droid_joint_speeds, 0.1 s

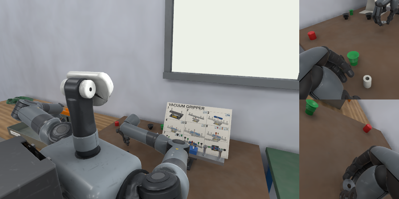R joints 79 1 -74 75 55 -57 34, 500 308 46, 1 -1 -100, 51 86 0, 19, tips 16 29 123, 25 64 125, 6 66 125, -13 41 58. L joints 106 118 -139 69 164 -74 -63, 326 614 53, -12 -47 -87, -96 27 -1, 37, tips 17 -20 123, 26 -73 125, 6 -73 124, -13 -40 67. Torso joints 588. Base. Camera -158 -370 648, 76 56 -31, 59 -81 -1

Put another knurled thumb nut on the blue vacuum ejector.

[0.01, 0.54, 0.27, 0.82, 0.08, -0.42, 0.11, 0.95, 0.000, 0.000, 0.000, 0.000, 0.000, 0.000, 0.000, 0.000, 0.000, 0.000, 0.000, 0.000, 0.00, 0.01, 0.01, 0.01, -0.01, 0.00, 0.01, 0.62, 0.000, 0.000, 0.000, 0.000, 0.000, 0.000, 0.000, 0.000, 0.000, 0.000, 0.000, 0.000, 0.000, 0.000, 0.000, 0.00]
